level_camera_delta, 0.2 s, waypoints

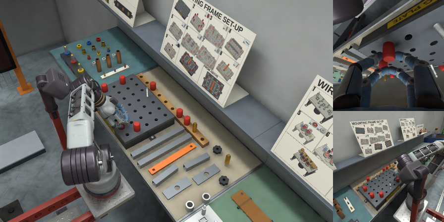R -182 1065 935, 53 85 6, -10 0 99, 23, tips 18 -18 147, 18 21 146, -18 6 142, -18 -5 142. Base. Camera 1161, 0 73 68, 100 0 0

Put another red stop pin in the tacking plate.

R500500500500500500495t500499500i500500501m500500501r500500501 B500500500
